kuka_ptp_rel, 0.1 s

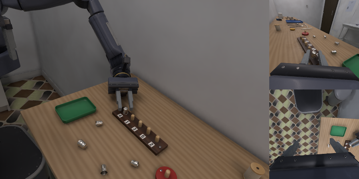R joints -35 42 6 81 -20 72 49, 442 59 242, 0 0 -100, 0 100 0, 110. L joints 58 65 26 75 56 48 40, 601 370 34, 74 -62 -27, -64 -77 0, 28. Torso joints 509. Camera 917 -24 460, -48 67 -57, 76 64 11

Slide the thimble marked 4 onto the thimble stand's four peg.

L: PTP_REL {A1 0.04, A2 -0.09, A3 0.02, A4 0.10, A5 0.01, A6 -0.01, A7 -0.01}
